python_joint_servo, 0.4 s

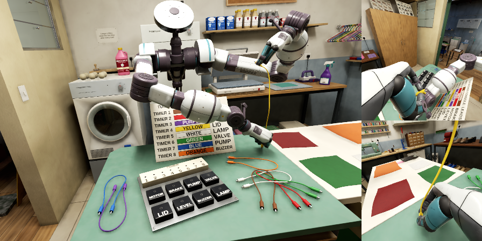R joints 100 3 -109 83 90 -26 49, 571 373 36, -49 36 -80, 71 69 -13, 0, tips 21 44 153, 25 71 155, 9 55 80. L joints 64 67 -13 110 111 -85 19, 566 320 435, -28 -49 -83, -86 50 -1, 0, tips 24 -43 133, 27 -70 136, 9 -56 78. Torso joints 509. Base. Camera 1442 -127 536, -93 8 -35, 11 99 -7
right.servo_j([1.746, 0.055, -1.902, 1.450, 1.566, -0.447, 0.849])
right.gripper.move(0.000)
right.move_thumb(0.021, 0.044, 0.153)
right.move_index(0.025, 0.071, 0.155)
right.move_middle(0.009, 0.055, 0.080)
left.servo_j([1.112, 1.167, -0.230, 1.920, 1.943, -1.480, 0.338])
left.gripper.move(0.000)
left.move_thumb(0.024, -0.043, 0.133)
left.move_index(0.027, -0.070, 0.136)
left.move_middle(0.009, -0.056, 0.078)
torso.move(0.509)
base.move(0.000, 0.000, 0.000)

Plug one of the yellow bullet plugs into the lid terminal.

right.servo_j([1.762, 0.069, -1.896, 1.474, 1.561, -0.455, 0.864])
right.move_thumb(0.024, 0.063, 0.146)
right.move_index(0.027, 0.053, 0.147)
right.move_middle(0.009, 0.055, 0.079)
left.servo_j([0.999, 1.215, -0.175, 1.936, 1.973, -1.509, 0.124])
left.move_thumb(0.024, -0.051, 0.131)
left.move_index(0.028, -0.063, 0.132)
